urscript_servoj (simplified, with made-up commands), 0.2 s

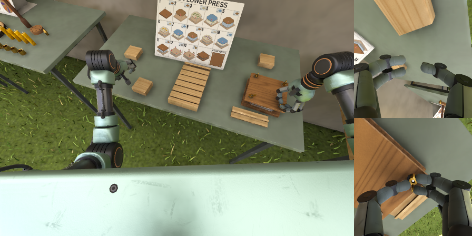R joints 7 57 100 58 -102 170, 437 -483 66, 0 0 -100, -95 -33 0, 5, tips 0 -13 130, 12 12 130, -12 7 131. L joints 21 -1 101 0 -87 -55, 634 231 86, 58 -1 -82, -47 82 -34, 24, tips 0 22 129, 12 -20 131, -12 -20 130. Torso joints 672. Base. Camera 117 -4 613, 45 -1 -90, -3 -100 0
right: servoj([0.1205, 0.9868, 1.7532, 1.0118, -1.7832, 2.9651])
right: rq_move(244)
right: set_thumb([0.000, -0.013, 0.130])
right: set_index([0.012, 0.012, 0.130])
right: set_middle([-0.012, 0.007, 0.131])
left: servoj([0.3731, -0.0150, 1.7677, -0.0084, -1.5241, -0.9582])
left: rq_move(206)
left: set_thumb([0.000, 0.022, 0.129])
left: set_index([0.012, -0.020, 0.131])
left: set_middle([-0.012, -0.020, 0.130])
set_torso([0.672])
set_base([0.000, 0.000, 0.0000])

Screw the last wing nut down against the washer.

right: servoj([0.1407, 1.0046, 1.7554, 1.0302, -1.8027, 2.7337])
right: rq_move(231)
right: set_thumb([0.000, -0.016, 0.130])
right: set_index([0.012, 0.017, 0.130])
right: set_middle([-0.012, 0.012, 0.131])
left: servoj([0.3740, -0.0150, 1.7658, -0.0085, -1.5234, -0.9582])
left: rq_move(205)
left: set_thumb([0.000, 0.021, 0.129])
left: set_middle([-0.012, -0.020, 0.131])
set_base([0.000, 0.000, -0.0002])
